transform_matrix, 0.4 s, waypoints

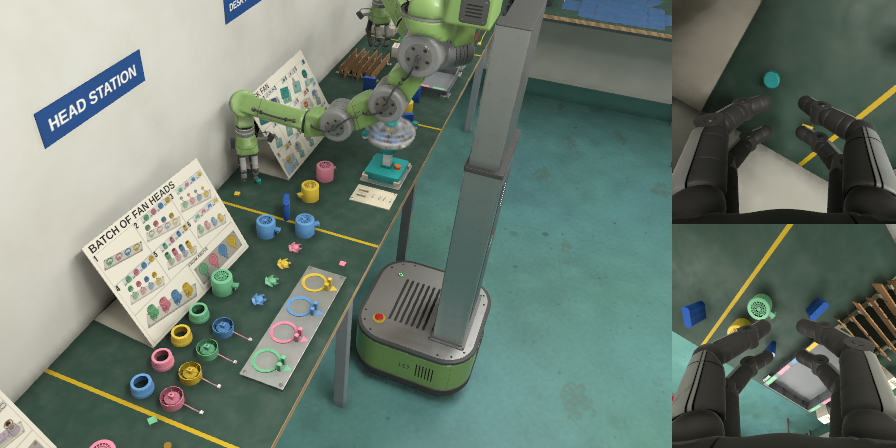R 442 -498 244, 0 0 -100, 71 -70 0, 24, tips 19 -20 146, 18 20 146, -18 20 146, -18 -20 146. L 604 225 56, 0 0 -100, -62 79 0, 26, tips 18 21 146, 18 -21 146, -18 -20 147, -18 21 147. Base. Camera -273 1609 1197, 29 -71 -64, -92 -40 3
right matrix: 0.703 0.711 -0.001 0.442 0.711 -0.703 0.000 -0.498 -0.001 0.000 -1.000 0.244; gripper: 0.024; thumb: 0.019 -0.020 0.146; index: 0.018 0.020 0.146; middle: -0.018 0.020 0.146; ring: -0.018 -0.020 0.146
left matrix: -0.785 -0.619 0.002 0.604 -0.619 0.785 0.000 0.225 -0.002 -0.001 -1.000 0.056; gripper: 0.026; thumb: 0.018 0.021 0.146; index: 0.018 -0.021 0.146; middle: -0.018 -0.020 0.147; ring: -0.018 0.021 0.147
base: 0.000 0.000 0.000

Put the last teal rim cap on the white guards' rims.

right matrix: 0.703 0.711 -0.001 0.442 0.711 -0.703 0.000 -0.499 -0.001 -0.001 -1.000 0.244; middle: -0.018 0.021 0.146
left matrix: -0.784 -0.621 0.007 0.604 -0.621 0.784 -0.001 0.204 -0.005 -0.006 -1.000 0.023; gripper: 0.025; thumb: 0.018 0.021 0.147; index: 0.018 -0.021 0.147; ring: -0.018 0.020 0.147
